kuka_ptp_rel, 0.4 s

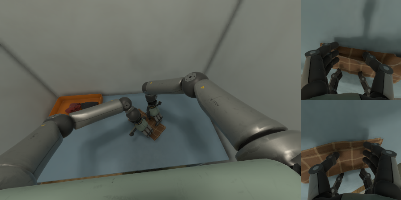R joints 77 0 -127 54 -63 21 -78, 509 -70 827, -26 -6 -97, -65 -73 21, 60, tips 0 -39 145, 23 39 147, 0 39 147, -23 39 147. L joints 52 21 -84 86 -66 -24 8, 434 2 826, -5 -25 -97, 71 68 -21, 61, tips 0 40 145, 23 -39 146, 0 -39 147, -23 -39 146. Torso joints 871. Base. Head -6 53. Camera 129 -7 1590, 60 -6 -80, -10 -100 0

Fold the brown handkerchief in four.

R: PTP_REL {A1 -0.10, A2 -0.32, A3 -0.82, A4 -2.05, A5 0.05, A6 1.33, A7 -1.39}
R: GRIP(64.3)
R: SET_thumb({thumb_x 0.0, thumb_y -1.1, thumb_z -0.1})
L: PTP_REL {A1 -0.03, A2 -0.17, A3 -0.05, A4 -0.18, A5 0.08, A6 -0.09, A7 -0.03}
L: GRIP(62.0)
